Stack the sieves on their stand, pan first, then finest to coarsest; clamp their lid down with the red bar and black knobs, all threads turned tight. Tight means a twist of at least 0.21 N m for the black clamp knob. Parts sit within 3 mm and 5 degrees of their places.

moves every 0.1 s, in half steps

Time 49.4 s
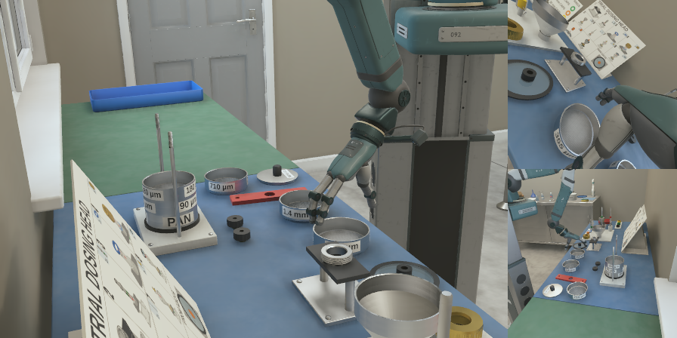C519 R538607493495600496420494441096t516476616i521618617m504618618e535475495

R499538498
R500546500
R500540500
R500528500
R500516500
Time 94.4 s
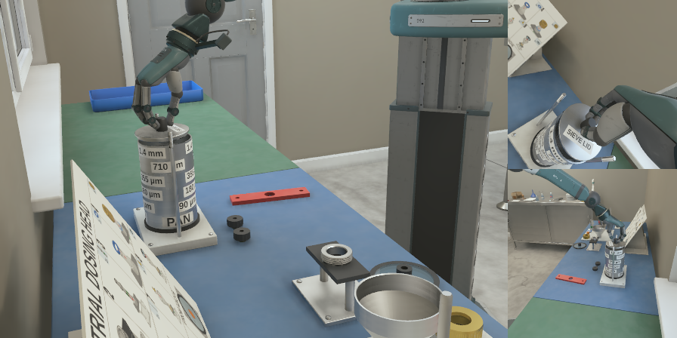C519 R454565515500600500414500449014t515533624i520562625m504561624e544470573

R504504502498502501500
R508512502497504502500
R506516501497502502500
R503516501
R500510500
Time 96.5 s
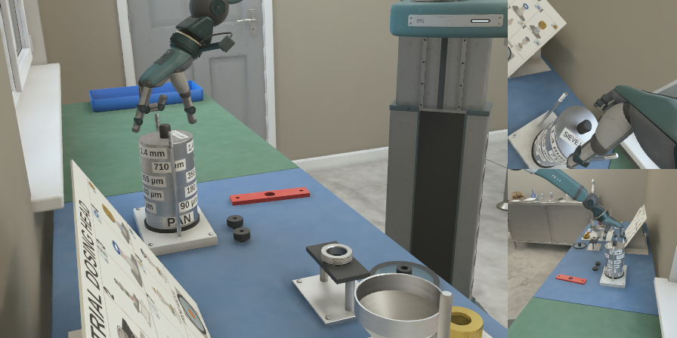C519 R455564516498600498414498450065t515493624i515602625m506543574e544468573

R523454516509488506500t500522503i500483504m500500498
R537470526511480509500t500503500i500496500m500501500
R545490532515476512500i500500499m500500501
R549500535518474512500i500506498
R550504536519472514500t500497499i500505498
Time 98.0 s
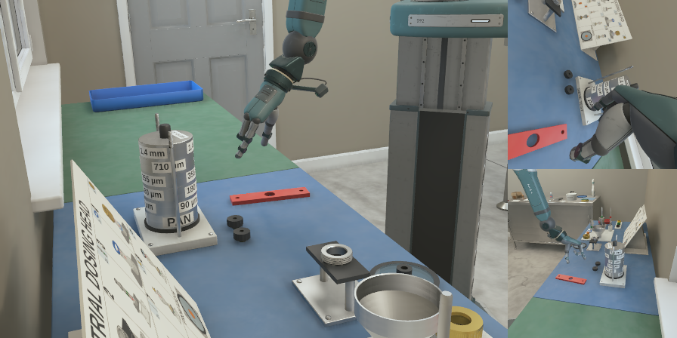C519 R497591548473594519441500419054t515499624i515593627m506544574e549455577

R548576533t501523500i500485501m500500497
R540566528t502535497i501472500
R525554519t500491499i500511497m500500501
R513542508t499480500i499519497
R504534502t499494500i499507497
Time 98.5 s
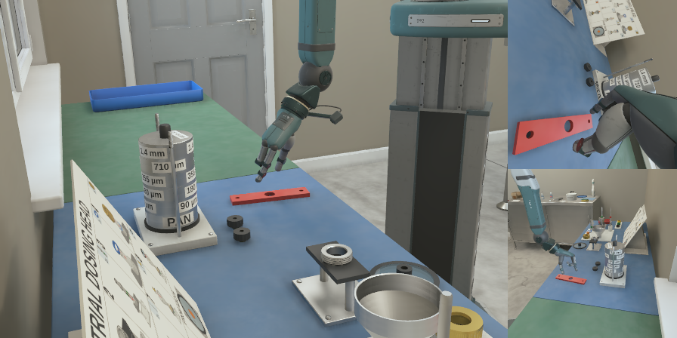C519 R505607553473594520441500419045t515505625i515587628m506544574e544468574

R500524500t500497499i500505497
R500514500t500493499i500509497
hold
Rt500492500
hold
R500502500
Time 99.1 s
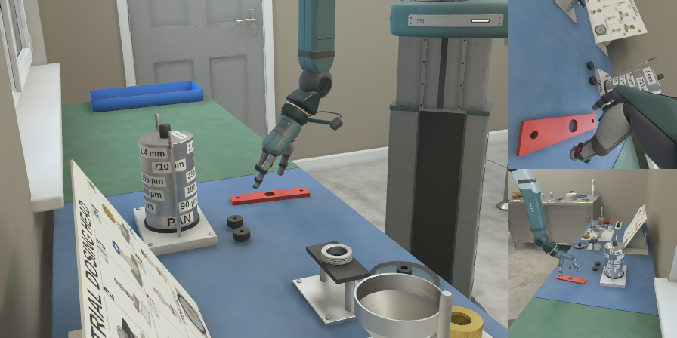C519 R505609553473594520441500419056t515499624i515595625m506544574e543471574

R500510500
R500522500
R500534500
R500540500
R500534500
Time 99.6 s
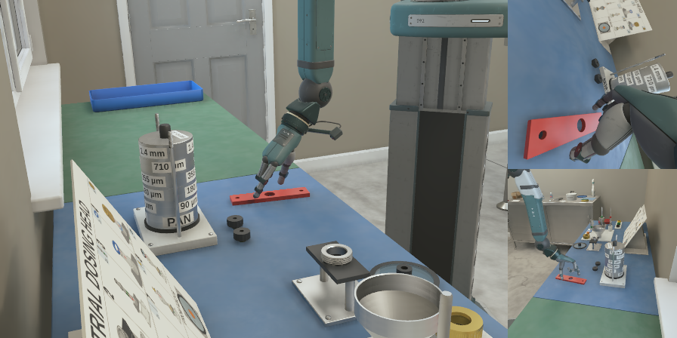C519 R505616553473594520441500419056t515499624i515595625m506544574e541477573

R500522500
hold
R500502500
hold
hold
R500500500498504497500t500507500i500493500
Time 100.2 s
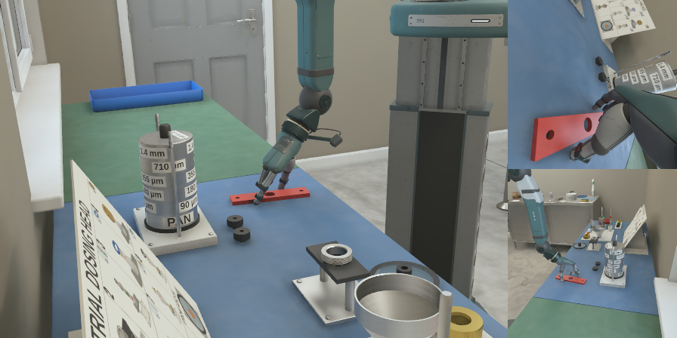C519 R505619553473594520441500419056t515499624i515595625m506544574e541480573

R500500500496508493500t500512500i500488500
R498498501492514491500t500512500i500488500
R497500502489520488500t500511500i500488500
R496500501487524487500t501501500i500497500
R497500502486526486500t502506500i501493500m500500498
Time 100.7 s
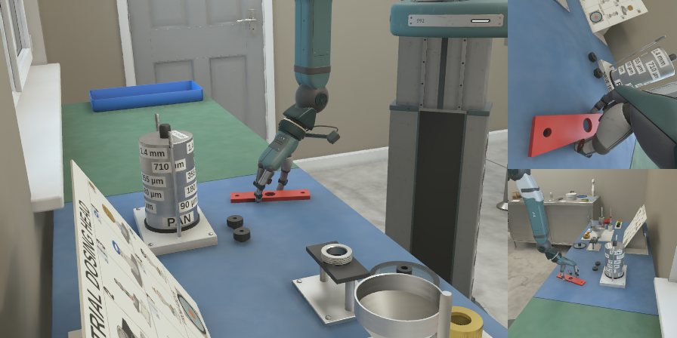C519 R505619553484598515429500429039t514510624i515583625m506544574e540479574

R496500505486526486500t502511500i501489500m500500497
R496500505485528488500t502513499i501488499m500500497
R496502505485528488500t502516498i501484498m500500497
R498502504483528489500t502516497i501484497m500500497
R499500506484528491500t502515497i501485497m500500497
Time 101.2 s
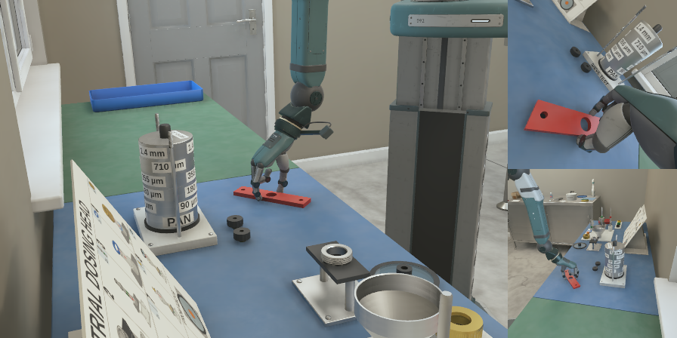C519 R504619553498600503414500450025t515519624i516574625m506544570e540479575

R499500506484526491500t502515498i501485498m500500497
R498500504483528492500t501514498i501485497m500500497
R498500504481528493500m500500497
R499500506482528495500t501515497m500500497
R499500506482526495500
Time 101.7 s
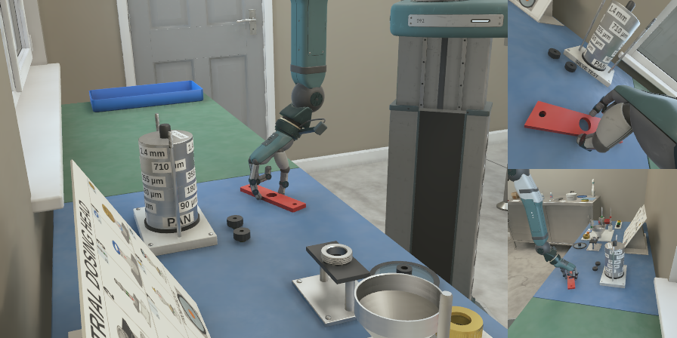C519 R505619554504599486404500473024t515519624i515573625m507544565e539480577

R499502506481526496500m500501498
R499502506479526497500
R501502504479526497500
R501502504478526500500
R501502504478524500500
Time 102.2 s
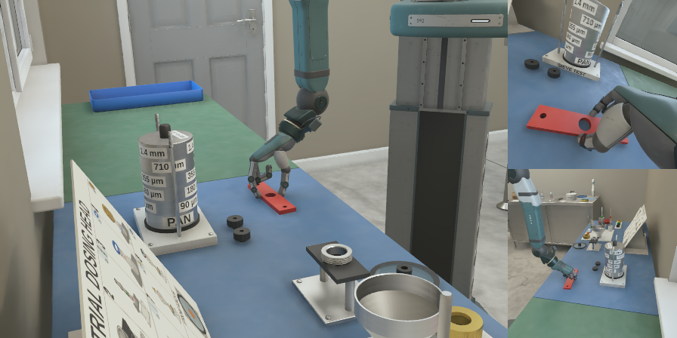C519 R504619554501594466400500498024t515520624i515573625m506545563e538482578

R502502503479520502500
R502502503485514503500
R501502504491508501500
R499502503496504501500
hold
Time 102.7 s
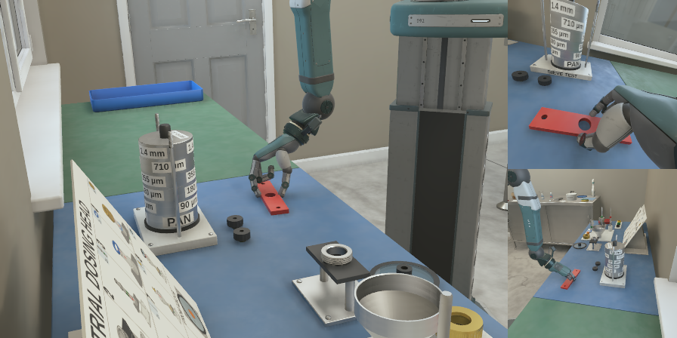C519 R505619554496589455400500510023t515521624i515573625m506545563e537485579

hold
Rt501507499i501493499
Rt500499500i500499500
Rt500498500i500502500
Rt500496500i500504500
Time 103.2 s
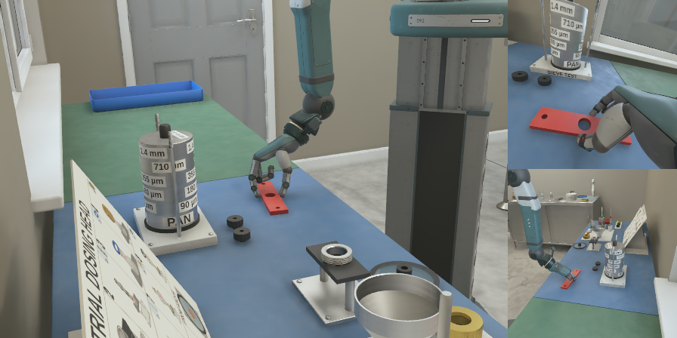C519 R505619554496589455400500510026t515519624i515574625m506545563e537485579

Rt500492500i500508500m500499503
Rt499491500i500509500m500499506
Rt499491500i500508500m500500506
Ri500506500m500500506
Rt499495500i500501500m500500505
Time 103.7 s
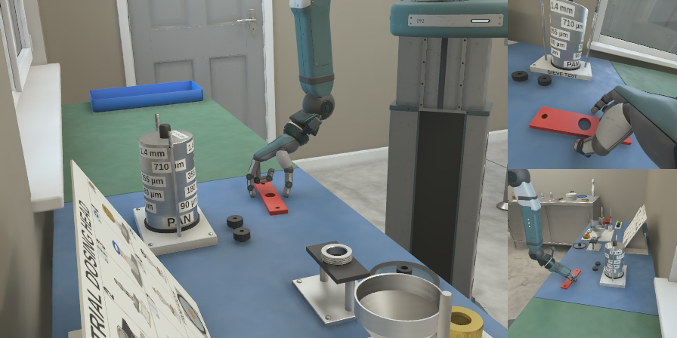C519 R505619554496589455400500510040t515510624i515585625m506544571e537485579

Rt499497501i500498501m500499504
R499500498502498499500t499498501
R501500497504496499500t499505500i500497500
R503502493507492500500t500512499i500492499m500500498
R502500489512486499500t501518499i501487499m500500497
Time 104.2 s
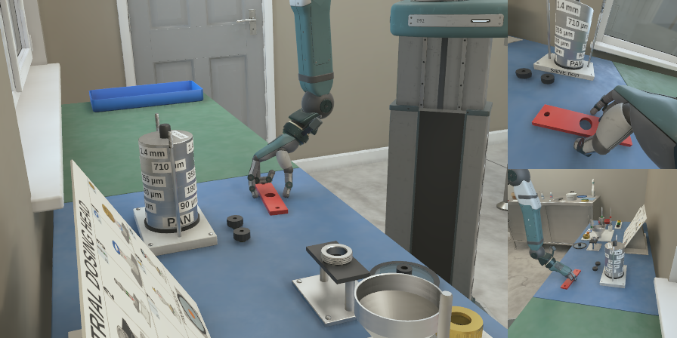C519 R505619554498591459400500505032t516514624i515579625m506543573e537484578

R501500490517480501500t500516499i501487499m500500497
R500500493520476501500t500494500i500506500m500500502
R501500494520476501500t499489500i500510500
R499500496518478502500t498487500i499511500
R499500496516482502500t498491500i500504500
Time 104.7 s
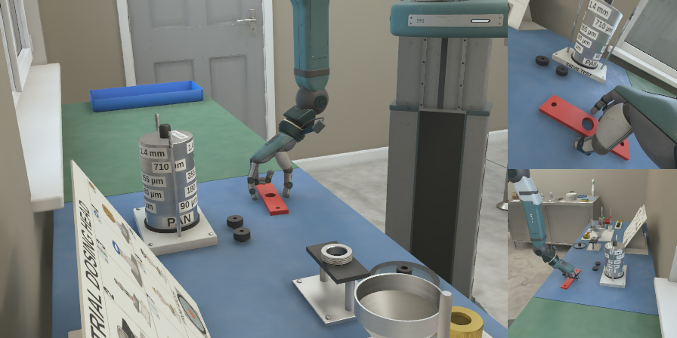C519 R505619552503597476401500485038t516511624i515584625m506543574e538481577

R499500498510488501500t498494500i500500501
R500500500506494501500i500498500
hold
Rt500503500
Rt500504500
R500500500500500500500t501505500
Rt501512500i500488500
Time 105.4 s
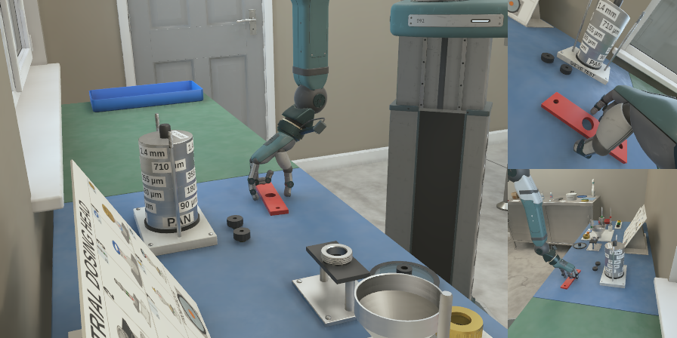C519 R505619553504598479402500480038t515510624i515582625m506543574e539481577

Rt500512500
Rt500511500i500488500
Rt500509500i500501500
Rt500498500i500499500
Rt500504499i501492498m500500499
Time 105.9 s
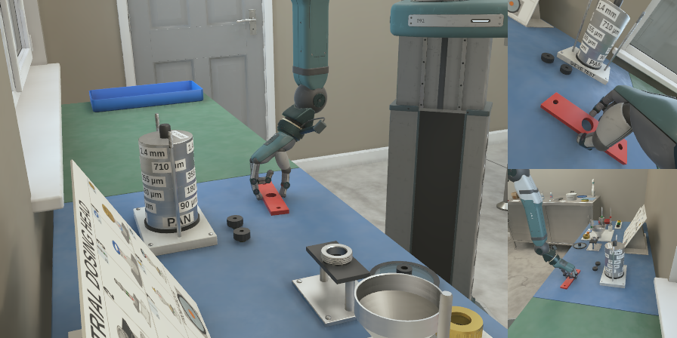C519 R505619553504598479402500480024t515520624i515573625m507543574e539480577

Rt501509498i502484497m500500497
Rt501515497i502483496
Rm500500497
Rt501517497i502484496m500500497
Rm500500497
Rm500500497
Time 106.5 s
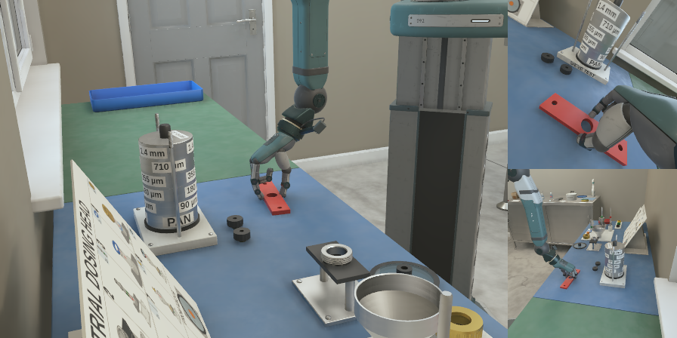C519 R505619553504598480402500480022t515520624i515569625m507543569e539480577

Rm500500497
R499500498500498500500
R499500498503496501500m500500497
R499500498507490503500
R499500496511484502500
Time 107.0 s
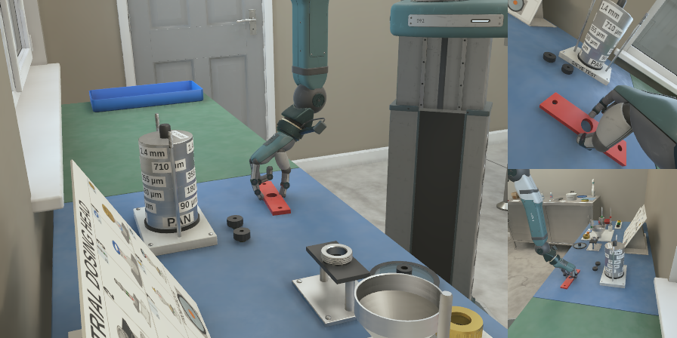C519 R505619552504598482403500477022t516520624i515569625m507543564e539480576

R499500496512482504500m500501499
R501500497513480506500
hold
R500500500497504499500
R500500500491514497500
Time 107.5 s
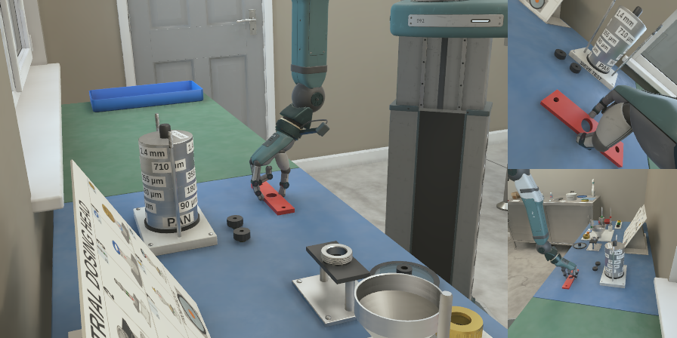C519 R505619552503599490406500467022t516520624i515569625m507544563e539480576

R501502502491512497500
R499502503496508498500
hold
R500500500
hold
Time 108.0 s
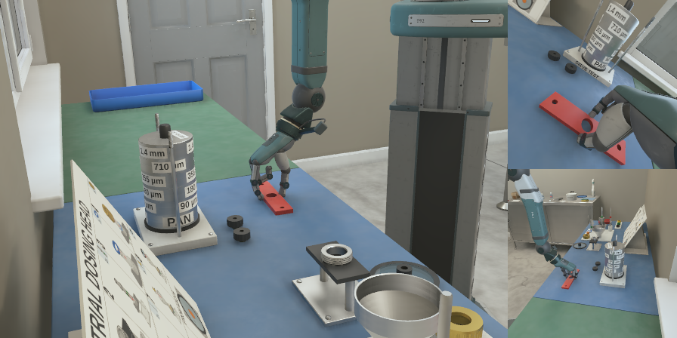C519 R505619552505599485404500473022t515520624i516569625m507544563e539480576

hold
R500488500
R497472499
R487448492
R479426483500498500500
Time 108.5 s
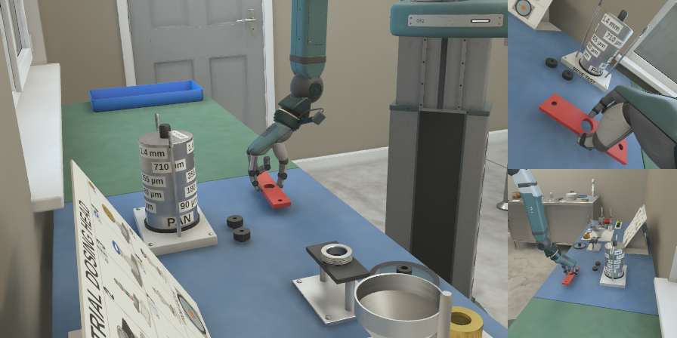C519 R503611551504599485404500473022t515520624i516569625m507544563e540474577

R469414475
R462410468500498500500
R459408467500498500500
R458408465500498500500t503517496m500501499
R455410465
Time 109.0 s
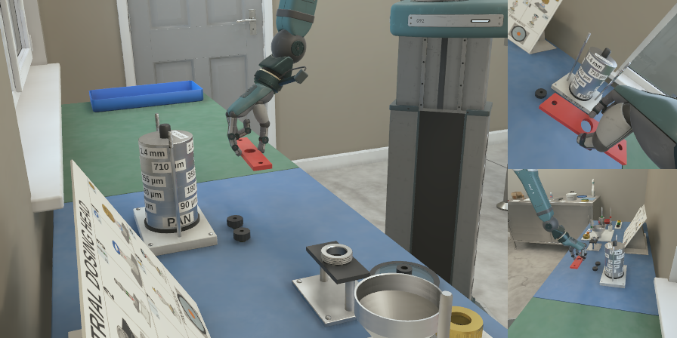C519 R493587542505599485404500471022t515520624i516570625m507545563e547456578

R451410463500498500500
R447416460
R442422459500498500500
R435430457
R430436453
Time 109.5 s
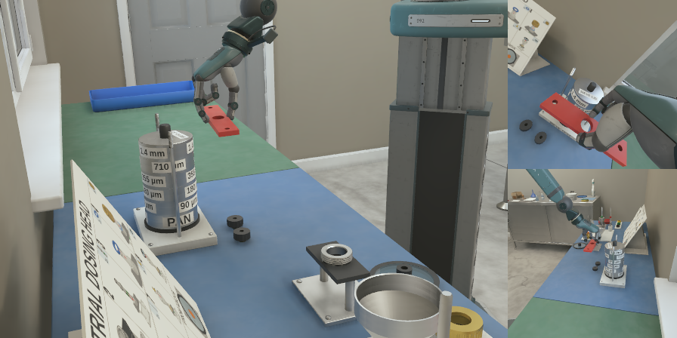C519 R477565531505599486405501470022t516520624i515570625m507545562e552448580

R426442450
R426446450500498500500
R430456453
R434470458
R446494466
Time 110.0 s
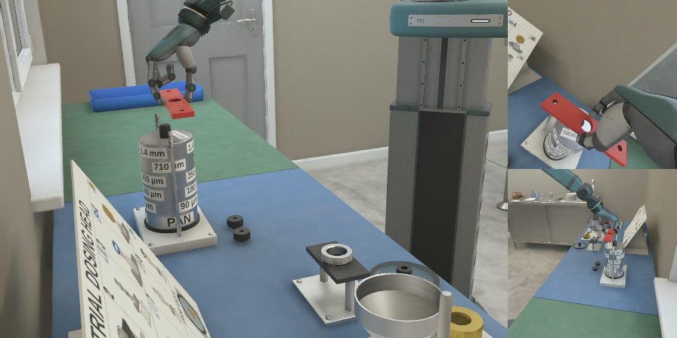C519 R458554519506599486405502469022t516520624i515570625m507545562e548456577

R460514476
R477520487
R491518494
R499510498t500516497i502483496
hold
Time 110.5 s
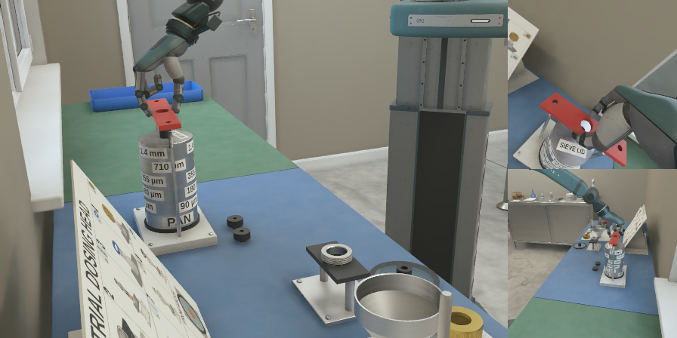C519 R454559516506599486405501469022t516520624i515570625m507545562e544465575

hold
R501500502499498503500
R499502503
R498504501501498502500
R500506500501496502500
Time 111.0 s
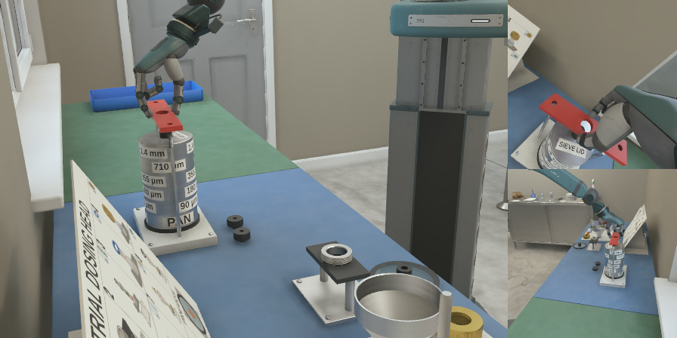C519 R454560516504599486406500467023t515520624i515569625m507545562e544465575

R500510500
R500510500
R500510500
R500510500
R501510502
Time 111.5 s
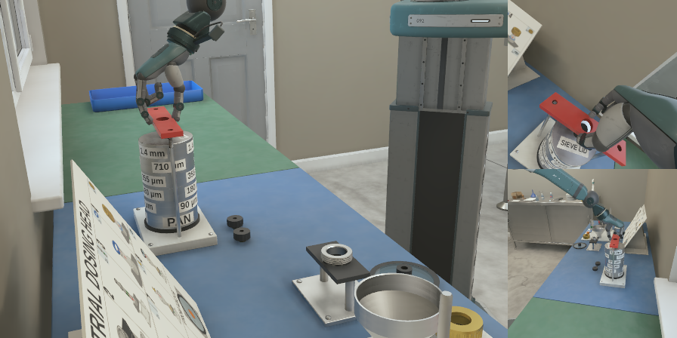C519 R453563516504599487406499467023t515520624i515569625m507545562e544467574

R501510502
R500510500
R500510500
R502510499
R500510500
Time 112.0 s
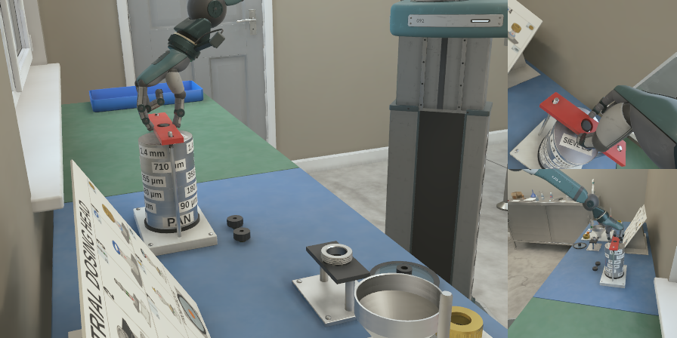C519 R454566516504599487406499467023t515520624i515569625m507545562e543469574

R500510500
R500510500
R500508500
R500510500
R501510502
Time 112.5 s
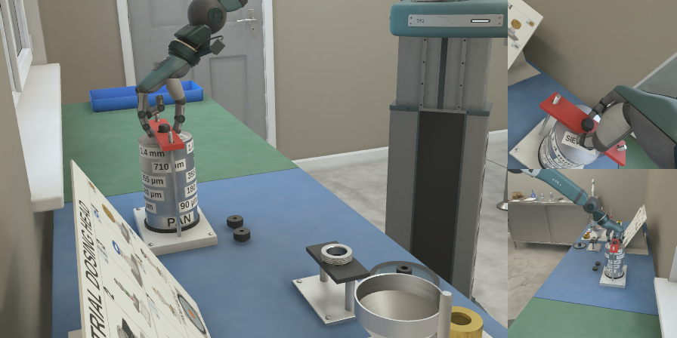C519 R454569516504599487406499467023t515520624i515569625m507545562e543471574

R501506502
hold
R500502500
hold
Rt501515497i501486496
Rt501506499i501494499
Rt500499500i500501500
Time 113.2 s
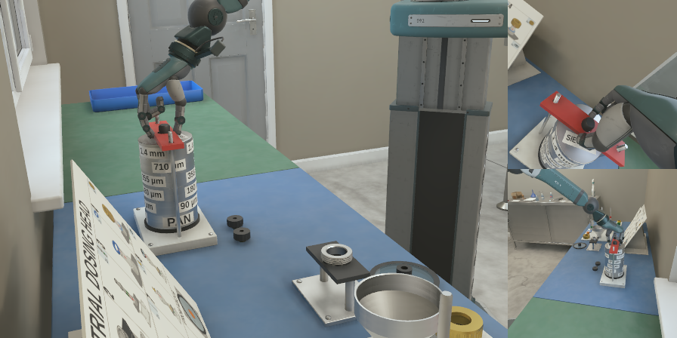C519 R454569516504599487406499467023t516520624i515570625m507545562e543472574

Rt500497500i501503500
Rt500495500i500504500
R500502500t500492500i500510500m500499504
Rt500491500i500508500m500498507
Rt499492500m500499508
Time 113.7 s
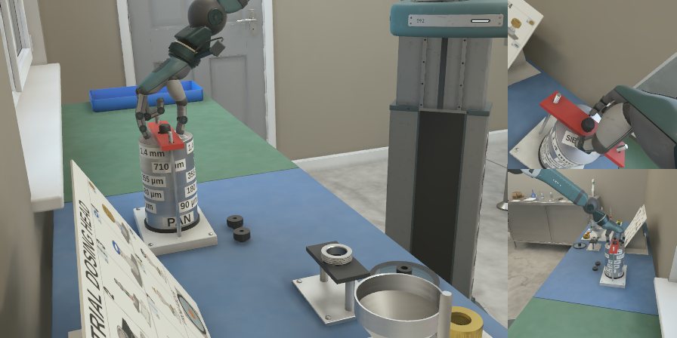C519 R454569516504599487406499467034t516513624i515579626m507544566e543472574

Rm500500507
Rm500500505
hold
Rt500499500
hold
Rt500498500i500502500
R500492500
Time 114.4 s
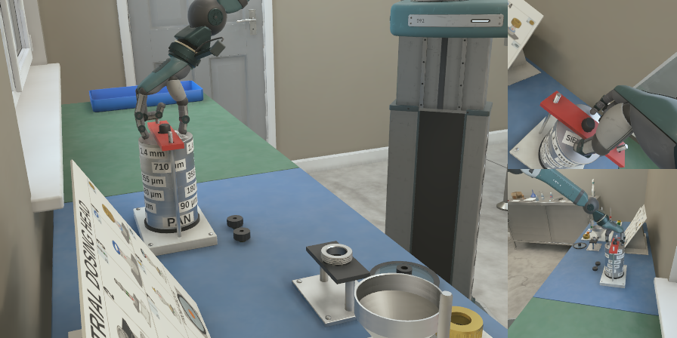C519 R454569516504599487406499467038t515509624i515581625m507543574e543472574

R500478500t500499500
R508456497501496502500t500502500
R520440494502494503500t500503500
R547454481507484503500t500503500
R576482466511474502500
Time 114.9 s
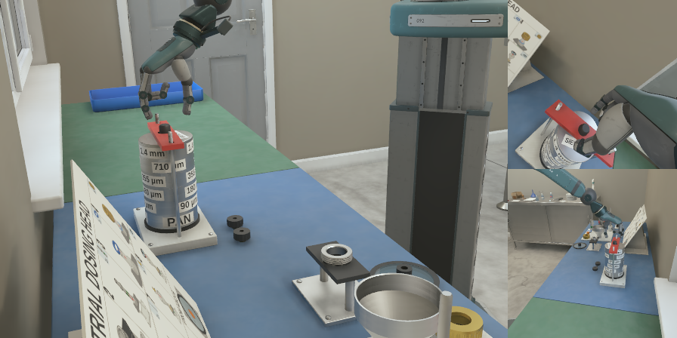C519 R459559514503599489408499461038t515510624i515582625m507543574e547462574

R589504458512470504500
R589518458511470505500
R581540463509474503500
R568566469507478503500
R549588477504486502500
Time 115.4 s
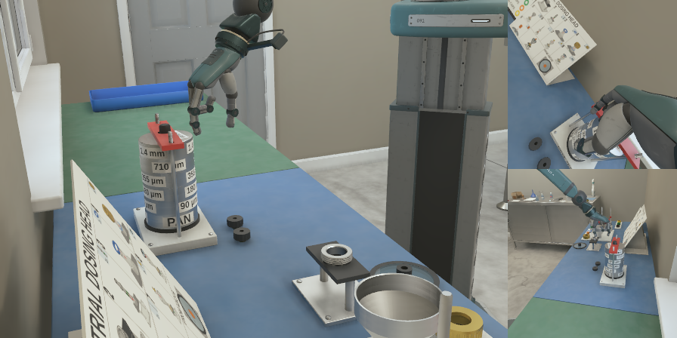C519 R481567505500600499421500439037t515511624i515582625m507543574e553457567

R532596483502492499500
R526600488
R522600490500496500500
R521592491
R516580492498498501500
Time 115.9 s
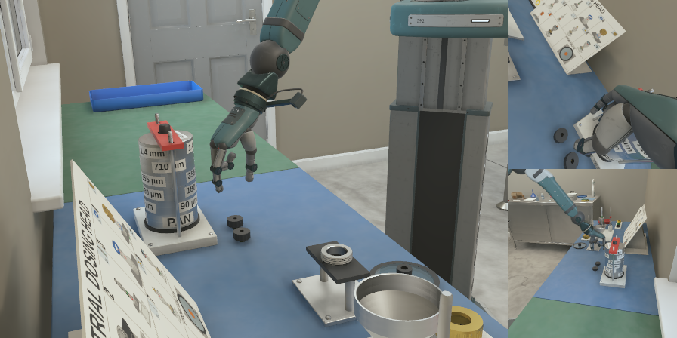C519 R488594502500600501424501435037t515511624i515582625m507543574e551474561

R511562495
R505546497
R502534499
R503528501
R500516500
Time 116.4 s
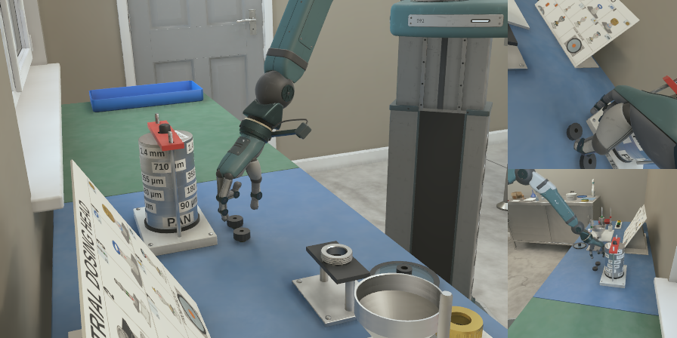C519 R489606501500600500424500435037t515511624i515582625m507543574e550485559

R500506500
hold
hold
R500510500
R500522500
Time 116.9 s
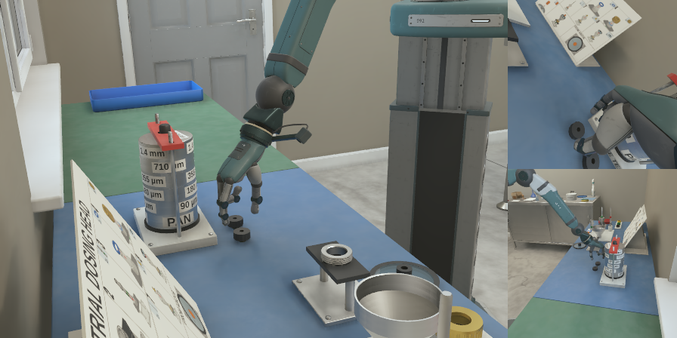C519 R489609501500600500424500435037t515511624i515582625m507543574e550486559

R500534500
R500542500
R500538500
R500526500
R500512500
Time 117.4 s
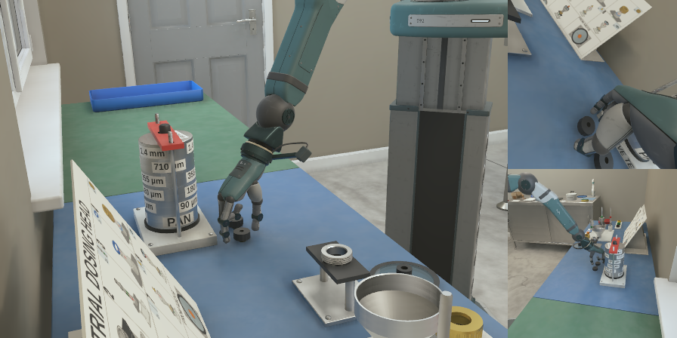C519 R489618501500600500424500435037t515511624i515582625m507543574e549495559

hold
R500500500
Rt500505500i500494500
Rt500512500i500488500
Ri500488500
Rt500510500i500488500
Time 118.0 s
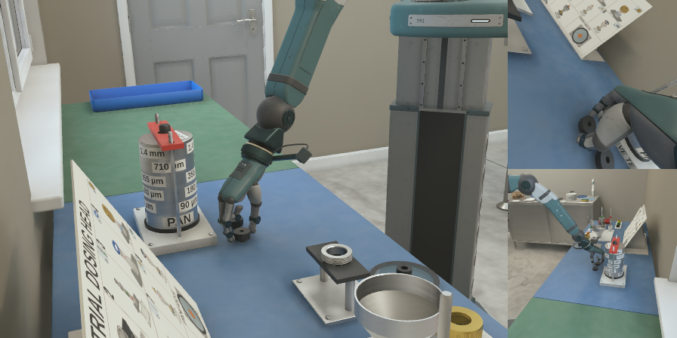C519 R489618501500600500424500435021t515521624i515571626m507543574e549496559

Rt500509500i500489500
Rt500509500i500495500
Rt500501500i500497499
Rt500505498i501492497m500500498
Rt501509497i502486496m500500497
